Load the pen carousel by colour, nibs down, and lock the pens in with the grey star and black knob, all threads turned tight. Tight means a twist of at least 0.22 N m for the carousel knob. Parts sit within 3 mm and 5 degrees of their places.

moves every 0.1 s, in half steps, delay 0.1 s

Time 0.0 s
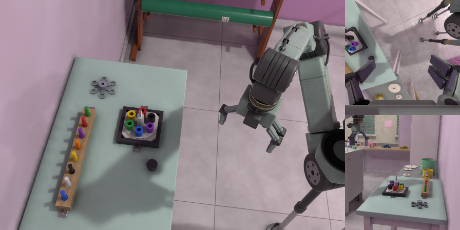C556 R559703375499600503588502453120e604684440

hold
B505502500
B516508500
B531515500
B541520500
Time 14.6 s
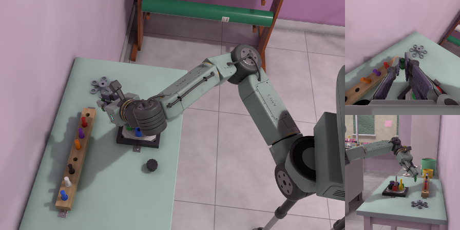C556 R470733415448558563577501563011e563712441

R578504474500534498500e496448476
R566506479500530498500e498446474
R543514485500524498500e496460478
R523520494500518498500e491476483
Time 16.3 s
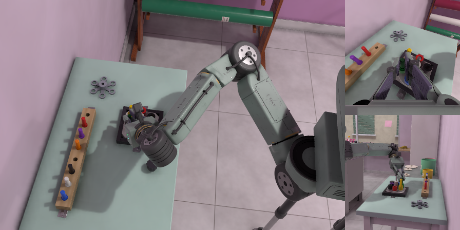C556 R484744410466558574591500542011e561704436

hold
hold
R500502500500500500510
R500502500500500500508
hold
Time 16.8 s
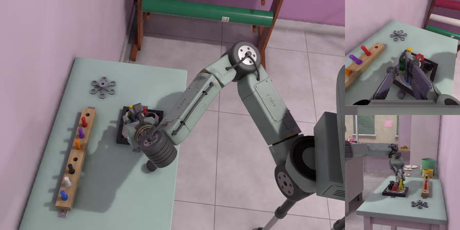C556 R484744410465558574591500542013e561704436

hold
hold
hold
R500476500
R500452500
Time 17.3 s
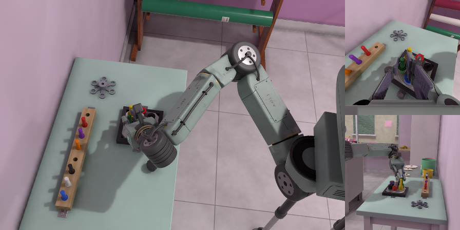C556 R484744410465558574591500542019e561704437

R496438500
R490440499e507470486
R482464497500490500500
R472490496502478500500
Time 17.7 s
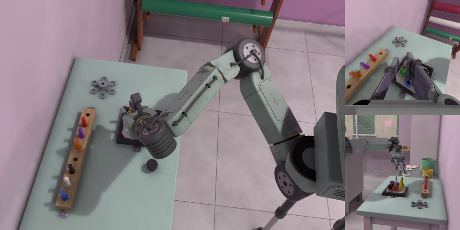C556 R483732410465558573590501543019e562700435

R460512495502468500500
R450524494502464502500
R448528492502462502500
R446530492502462502500
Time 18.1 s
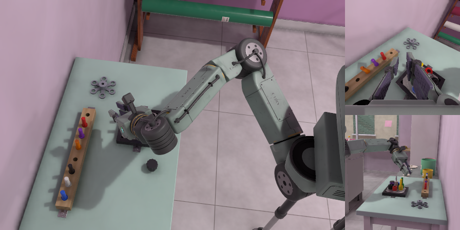C556 R474735409449557564578500562019e564702437

R446532494500462502500
R448532494500462502505
R450530498500462502500e520534524
R452530503502464502500e521532522
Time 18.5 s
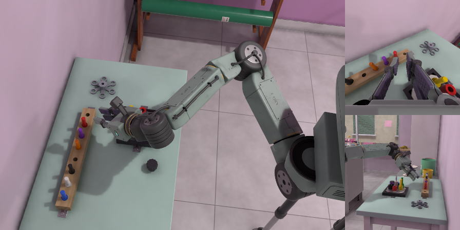C556 R463741408433556549559500581021e567709442

R463526507502470502500
R473520508500478502500
R488508505500488500500
R496504502500496500500
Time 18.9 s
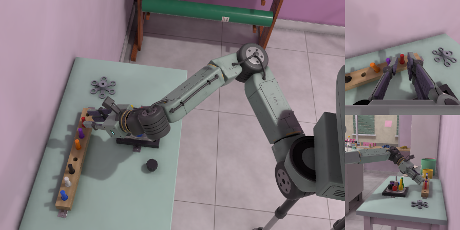C556 R456746409425555536543500590024e570715446

hold
hold
R488510505
R475520510
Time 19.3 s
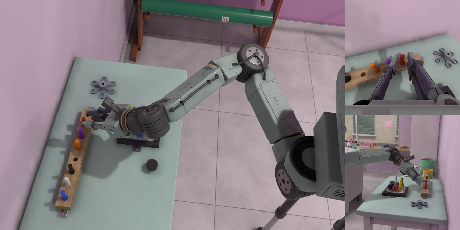C556 R456746409424555535542500591024e571716446

R473522510
R481514509500500500484
R490506505
R494502504
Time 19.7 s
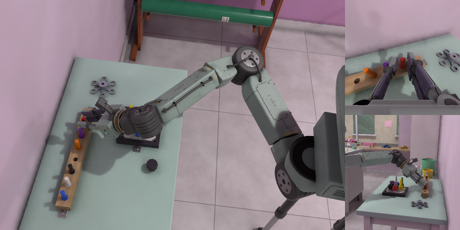C556 R451750411425556535542500591018e568718445

hold
hold
hold
R500502500500500500496
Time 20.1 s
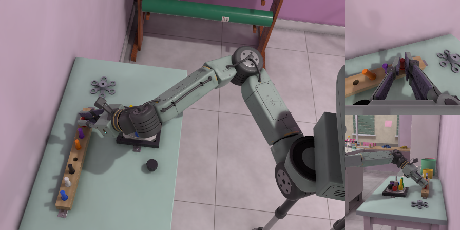C556 R450750411425556535542500591011e568719445

hold
hold
R500478500
R502452500
